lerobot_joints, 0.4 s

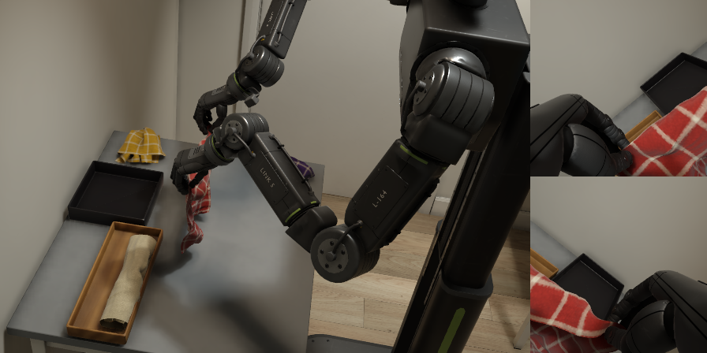R joints 84 38 -122 112 24 -57 106, 499 -118 234, 3 8 -100, 100 0 3, 0, tips 14 37 102, 18 48 104, 3 49 104, -11 45 102, -23 46 92. L joints 17 17 -37 109 1 -80 43, 498 75 232, 4 -7 -100, -100 -1 -3, 0, tips 13 -36 102, 17 -48 105, 4 -48 105, -11 -44 102, -23 -45 92. Torso joints 922. Base. Camera 286 1093 1111, 5 -78 -63, -98 -15 11
{"right_j1.pos": 84.3, "right_j2.pos": 38.5, "right_j3.pos": -121.5, "right_j4.pos": 111.8, "right_j5.pos": 24.5, "right_j6.pos": -57.4, "right_j7.pos": 106.1, "right_grip.pos": 0, "right_thumb_x.pos": 13.7, "right_thumb_y.pos": 36.9, "right_thumb_z.pos": 101.9, "right_index_x.pos": 17.9, "right_index_y.pos": 47.7, "right_index_z.pos": 104.4, "right_middle_x.pos": 3.1, "right_middle_y.pos": 49.1, "right_middle_z.pos": 104.2, "right_ring_x.pos": -10.6, "right_ring_y.pos": 44.8, "right_ring_z.pos": 102.3, "right_little_x.pos": -23.4, "right_little_y.pos": 46.0, "right_little_z.pos": 92.1, "left_j1.pos": 17.1, "left_j2.pos": 17.1, "left_j3.pos": -37.3, "left_j4.pos": 109.3, "left_j5.pos": 1.4, "left_j6.pos": -79.8, "left_j7.pos": 43.1, "left_grip.pos": 0, "left_thumb_x.pos": 13.0, "left_thumb_y.pos": -36.5, "left_thumb_z.pos": 102.4, "left_index_x.pos": 16.7, "left_index_y.pos": -47.9, "left_index_z.pos": 105.2, "left_middle_x.pos": 3.6, "left_middle_y.pos": -47.8, "left_middle_z.pos": 104.6, "left_ring_x.pos": -10.8, "left_ring_y.pos": -43.7, "left_ring_z.pos": 102.4, "left_little_x.pos": -22.6, "left_little_y.pos": -45.3, "left_little_z.pos": 92.1, "t1.pos": 922.1, "forward.pos": 0.0, "left.pos": 0.0, "turn_left.pos": 0.0}

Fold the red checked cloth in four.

{"right_j1.pos": 83.8, "right_j2.pos": 37.2, "right_j3.pos": -120.2, "right_j4.pos": 108.7, "right_j5.pos": 24.6, "right_j6.pos": -57.9, "right_j7.pos": 106.7, "right_grip.pos": 0, "right_thumb_x.pos": 14.5, "right_thumb_y.pos": 49.1, "right_thumb_z.pos": 96.0, "right_index_x.pos": 16.9, "right_index_y.pos": 40.0, "right_index_z.pos": 101.1, "right_middle_x.pos": 3.2, "right_middle_y.pos": 46.0, "right_middle_z.pos": 102.9, "right_ring_x.pos": -10.6, "right_ring_y.pos": 44.8, "right_ring_z.pos": 102.3, "right_little_x.pos": -23.3, "right_little_y.pos": 45.9, "right_little_z.pos": 92.1, "left_j1.pos": 20.8, "left_j2.pos": 16.1, "left_j3.pos": -36.9, "left_j4.pos": 101.8, "left_j5.pos": 3.8, "left_j6.pos": -73.9, "left_j7.pos": 40.1, "left_grip.pos": 0, "left_thumb_x.pos": 14.5, "left_thumb_y.pos": -50.4, "left_thumb_z.pos": 96.1, "left_index_x.pos": 16.5, "left_index_y.pos": -37.6, "left_index_z.pos": 101.1, "left_middle_x.pos": 3.8, "left_middle_y.pos": -43.9, "left_middle_z.pos": 103.4, "left_ring_x.pos": -10.8, "left_ring_y.pos": -43.6, "left_ring_z.pos": 102.4, "left_little_x.pos": -22.6, "left_little_y.pos": -45.2, "left_little_z.pos": 92.1, "t1.pos": 922.1, "forward.pos": 0.0, "left.pos": 0.0, "turn_left.pos": 0.0}
